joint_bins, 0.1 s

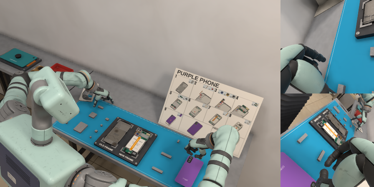R joints 59 75 -28 80 159 -120 -35, 508 -359 119, 0 0 -100, -13 99 0, 1, tips 15 29 91, 15 50 92, 6 36 62. L joints 60 69 -45 113 84 -69 44, 541 198 40, 0 0 -100, -84 54 0, 60, tips 12 10 103, 13 -88 104, 5 -37 62. Torso joints 170. Base. Camera -193 -598 1053, 60 46 -66, 63 -77 4

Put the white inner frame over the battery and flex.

128 128 128 128 128 128 128 4 128 128 128 128 128 128 128 128 128 122 133 136 111 155 132 83 190 128 128 128 128 128 128 128 128 128 128 128 128 128
